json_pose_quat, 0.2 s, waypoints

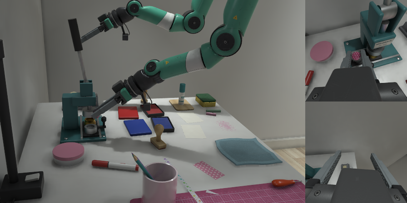R 535 -200 282, 84 0 -54, 0 -100 0, 80. L 446 106 91, 79 -1 -62, -1 -100 0, 24. Base. Camera 318 1036 491, -6 -93 -35, -100 4 5
{"right": {"position": [0.535, -0.200, 0.282], "rotation": [0.000, 0.878, 0.000, 0.479], "gripper": 0.080}, "left": {"position": [0.446, 0.106, 0.091], "rotation": [0.002, 0.899, -0.006, 0.438], "gripper": 0.024}, "base": [0.000, 0.000, 0.000]}

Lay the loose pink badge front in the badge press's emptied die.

{"left": {"position": [0.453, 0.106, 0.082], "gripper": 0.020}}
